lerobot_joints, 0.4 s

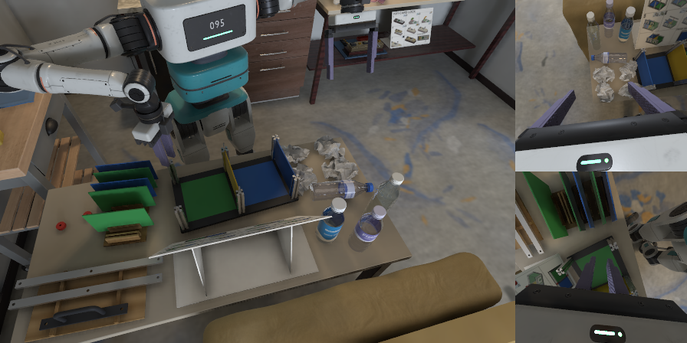R joints 120 75 -121 136 -86 83 18, 314 -289 956, 0 1 -100, -65 76 1, 27. L joints 109 79 -82 124 -85 87 -150, 429 311 1109, 42 -13 -90, -29 -96 0, 128. Torso joints 383. Base. Camera 939 -373 1616, -52 34 -79, 54 84 1
{"right_j1.pos": 120.4, "right_j2.pos": 74.7, "right_j3.pos": -121.3, "right_j4.pos": 135.6, "right_j5.pos": -85.6, "right_j6.pos": 82.6, "right_j7.pos": 17.7, "right_grip.pos": 21, "left_j1.pos": 109.1, "left_j2.pos": 79.2, "left_j3.pos": -82.1, "left_j4.pos": 124.5, "left_j5.pos": -84.5, "left_j6.pos": 87.2, "left_j7.pos": -150.3, "left_grip.pos": 100, "t1.pos": 383.4, "forward.pos": 0.0, "left.pos": 0.0, "turn_left.pos": 0.0}

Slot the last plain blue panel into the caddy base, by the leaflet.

{"right_j1.pos": 122.0, "right_j2.pos": 98.8, "right_j3.pos": -117.9, "right_j4.pos": 135.7, "right_j5.pos": -90.5, "right_j6.pos": 96.3, "right_j7.pos": -17.3, "right_grip.pos": 21, "left_j1.pos": 109.1, "left_j2.pos": 79.2, "left_j3.pos": -82.2, "left_j4.pos": 124.5, "left_j5.pos": -84.6, "left_j6.pos": 87.3, "left_j7.pos": -150.3, "left_grip.pos": 100, "t1.pos": 383.4, "forward.pos": 0.1, "left.pos": 0.0, "turn_left.pos": 0.0}
